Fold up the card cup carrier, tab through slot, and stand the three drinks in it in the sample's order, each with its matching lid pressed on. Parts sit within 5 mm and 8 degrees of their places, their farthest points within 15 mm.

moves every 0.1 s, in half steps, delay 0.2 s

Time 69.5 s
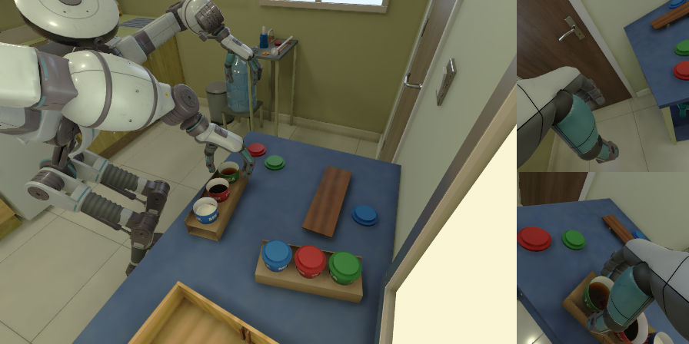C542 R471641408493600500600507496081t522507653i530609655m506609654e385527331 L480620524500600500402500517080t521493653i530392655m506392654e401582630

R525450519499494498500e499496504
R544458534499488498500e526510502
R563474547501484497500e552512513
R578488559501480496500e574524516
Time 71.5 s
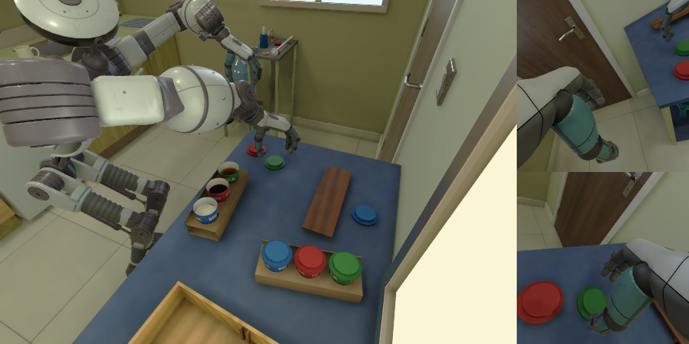C542 R509646437501600500596499529081t522507653i530609655m506609654e423549341 L480620524500600500402500517080t521493653i530392655m506392654e401582630

R501534496t500504500i500496500m500495500
R501530497i500495500m500496500
R500522500t499500500i500500499m500499500
Rt500504500i500498500m500499500
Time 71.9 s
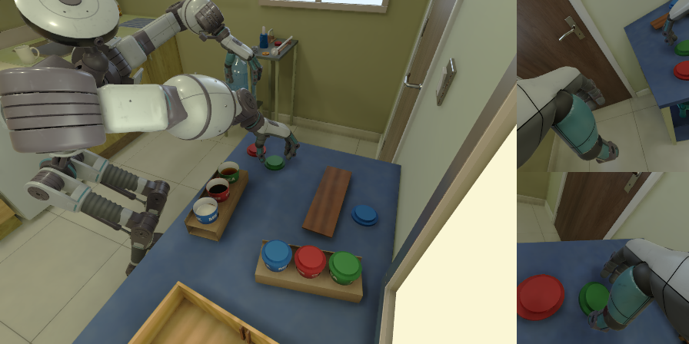C542 R509653436501600500596499528068t522514653i530604655m506602654e425553340 L480620524500600500401500517080t521493653i530392655m506392654e401582630

R500504500t500501500
Rt500501500
Ri500498500
Rt500501500m500498500
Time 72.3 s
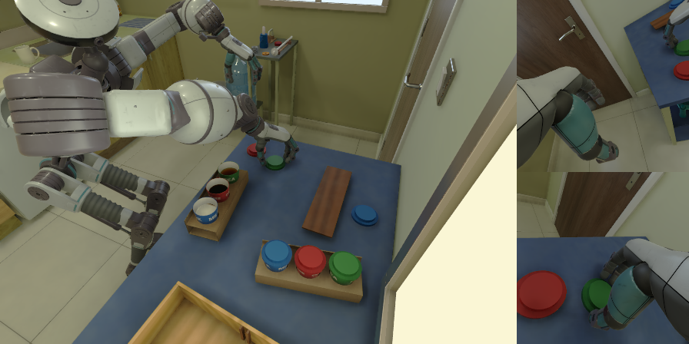C542 R509655436501600500596499528064t522516653i530601655m506601654e425553340 L480620524500600500402500517080t521493653i530392655m506392654e401582630

Rt500504500i500495500m500495500
Rt500499500i500495500
Rt500499500i500501500m500495500
Rt500502500i500499500m500499500
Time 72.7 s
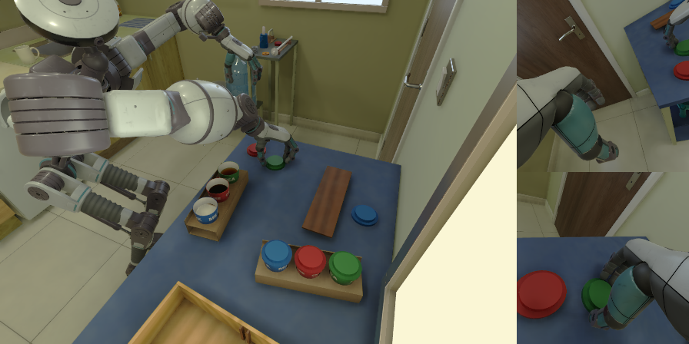C542 R509655436501600500596499528061t522517653i530599655m506598654e425553340 L480620524500600500402500517080t521493653i530392655m506392654e401582630

Rt500506500i500498500
hold
Rt500506500i500497500m500499500
Ri500497500
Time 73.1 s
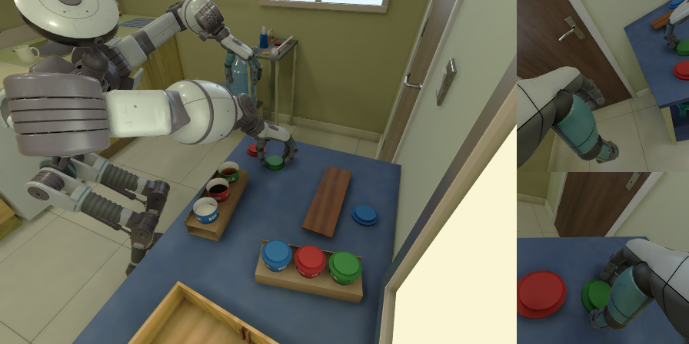C542 R509655436501600500596499528060t522517653i530598655m506597655e425553340 L480620524500600500402500517080t521493653i530392655m506392654e401582630

Ri500496500m500498500
Rt500505499
R500500500t500506499
R500490500m500497499
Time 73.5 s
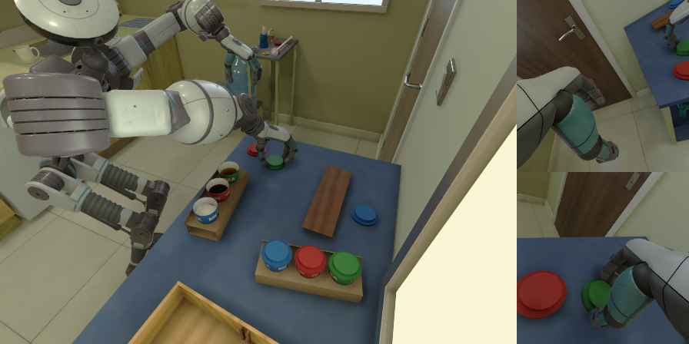C542 R509655436501600500596499528059t521518653i530597655m506597655e425553340 L480620524500600500402500517080t521493653i530392655m506392654e401582630

R500476500
R497452499t500504500i500497499m500497499
R494432495e472472492
R484418488500502500500m500497500e461472483
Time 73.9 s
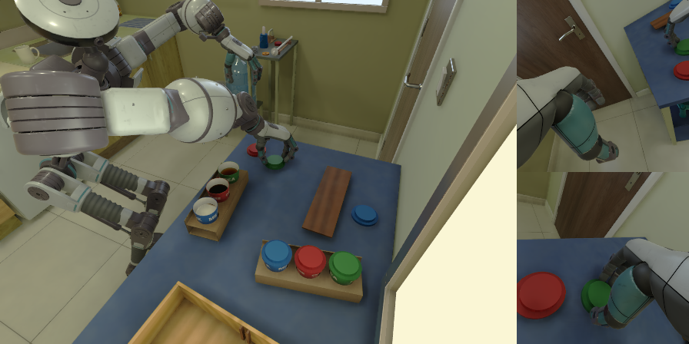C542 R509652436501600500596499528054t522521653i530595655m506596654e423551340 L480620524500600500402500517080t521493653i530392655m506392654e401582630

R472416477500504500500
R454424462500508500500
R439438448500510500500
R428452437500512500500
